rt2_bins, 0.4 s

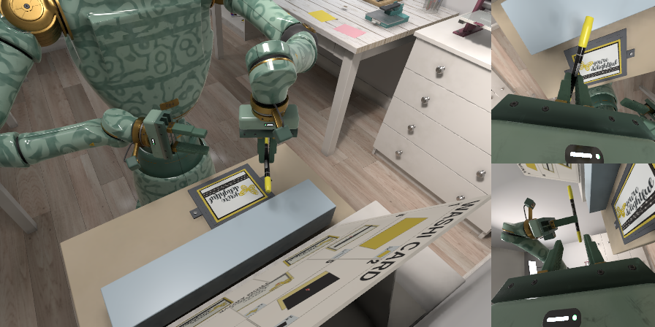R 454 -29 138, 71 70 0, 0 0 -100, 40. L 565 70 134, 1 1 -100, -53 -85 -1, 10. Base. Camera 945 -219 616, -58 36 -73, 53 85 0

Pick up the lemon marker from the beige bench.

0 128 164 128 128 128 128 162 106 87 137 129 128 85 255 128 128 128
